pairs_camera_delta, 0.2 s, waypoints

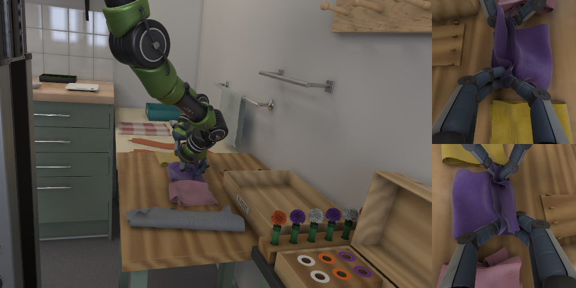R -72 91 1173, 1 57 82, 95 -25 16, 0, tips 0 -5 142, 12 8 146, -12 6 145. L -96 62 1263, 21 94 -27, -97 17 -18, 0, tips 0 5 143, 12 -6 145, -12 -7 145. Camera 455, 10 -95 -28

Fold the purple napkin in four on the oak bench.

R: position x=-6 y=+2 z=-2 rotation rx=-0.5 ry=+0.0 rz=-0.2 thumb thumb_x=+0 thumb_y=+10 thumb_z=-5 index index_x=+0 index_y=-10 index_z=-5 middle middle_x=+0 middle_y=-7 middle_z=-3 | L: position x=-4 y=+1 z=+0 rotation rx=+0.1 ry=+0.0 rz=-0.1 grip=+1 thumb thumb_x=+0 thumb_y=-10 thumb_z=-5 index index_x=+0 index_y=+9 index_z=-4 middle middle_x=+0 middle_y=+9 middle_z=-4
